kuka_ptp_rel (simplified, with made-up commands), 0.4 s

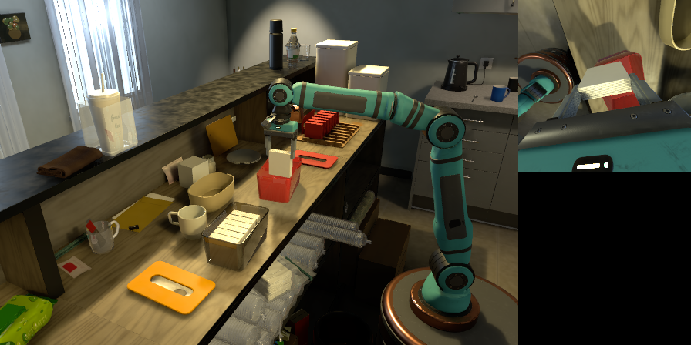R joints -3 8 75 0 96 107, 730 34 204, 0 -1 -100, 97 -24 0, 84. Base. Camera 553 1386 774, 17 -89 -43, -98 -18 -2

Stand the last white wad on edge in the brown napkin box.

PTP_REL {A1 -7.31, A2 4.46, A3 -5.81, A4 -0.41, A5 1.47, A6 6.81}
GRIP(83.5)
